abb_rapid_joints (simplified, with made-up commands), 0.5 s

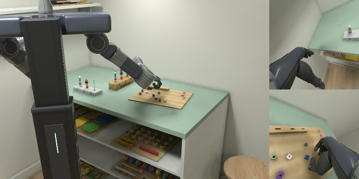R joints 88 49 -88 84 10 -83 85, 391 -566 55, 0 -4 -100, 7 -100 4, 12, tips 17 28 107, 18 66 108, 6 44 74, -10 40 67, -21 39 60. L joints -43 41 52 112 -24 -98 -24, 495 182 218, 0 0 -100, -100 0 0, 96, tips 15 12 123, 21 -106 124, 4 -106 125, -13 -107 122, -28 -104 102. Torso joints 632. Base. Camera -1185 -183 683, 92 -15 -36, -17 -99 -2
T_ROB_R: MoveAbsJ [88.5,49.1,-87.6,84.2,9.9,-83.5,84.7], v10, fine, tool0;
T_ROB_R: g_MoveTo 12.2;
T_ROB_R: Set_thumb [17.3,27.8,106.7];
T_ROB_R: Set_index [17.6,66.2,108.2];
T_ROB_R: Set_middle [6.4,43.7,74.5];
T_ROB_R: Set_ring [-9.7,40.5,66.6];
T_ROB_R: Set_little [-21.3,39.4,60.1];
T_ROB_L: MoveAbsJ [-43.5,40.9,52.2,112.2,-24.2,-98.2,-24.2], v10, fine, tool0;
T_ROB_L: g_MoveTo 96.0;
T_ROB_L: Set_thumb [15.0,12.0,123.1];
T_ROB_L: Set_index [21.1,-105.7,124.2];
T_ROB_L: Set_middle [4.0,-106.2,125.3];
T_ROB_L: Set_ring [-12.5,-106.9,121.5];
T_ROB_L: Set_little [-28.1,-104.4,102.2];
Set_torso [632.4];
Set_base [0.0,0.0,0.0];

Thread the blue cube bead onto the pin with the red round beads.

T_ROB_R: MoveAbsJ [87.4,45.8,-89.9,77.6,7.1,-76.7,87.7], v100, fine, tool0;
T_ROB_R: g_MoveTo 11.8;
T_ROB_R: Set_thumb [17.3,27.7,106.7];
T_ROB_R: Set_index [17.7,66.1,108.2];
T_ROB_R: Set_middle [6.4,43.7,74.6];
T_ROB_R: Set_ring [-9.7,40.5,66.7];
T_ROB_R: Set_little [-21.1,39.4,60.2];
T_ROB_L: MoveAbsJ [-43.6,40.7,52.3,112.2,-24.1,-98.0,-24.2], v10, fine, tool0;
Set_torso [633.6];
Set_base [-0.1,0.1,0.0];
